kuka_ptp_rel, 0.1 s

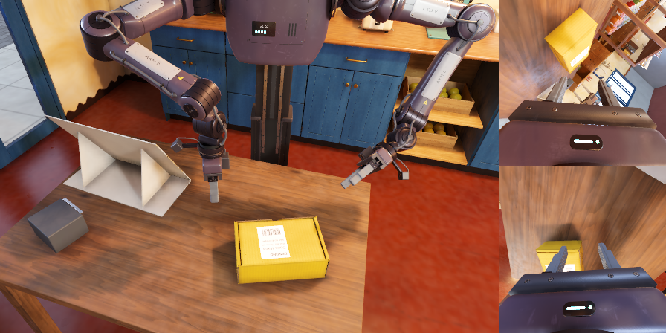R joints 79 41 -106 108 -67 -20 54, 419 -144 184, 10 2 -99, -98 -19 -11, 60. L joints 29 83 -101 108 30 26 -6, 351 237 185, 57 -74 -36, 63 12 76, 60. Torso joints 892. Base. Camera 1109 9 844, -77 -6 -63, -8 100 1

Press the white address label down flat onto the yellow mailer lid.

END
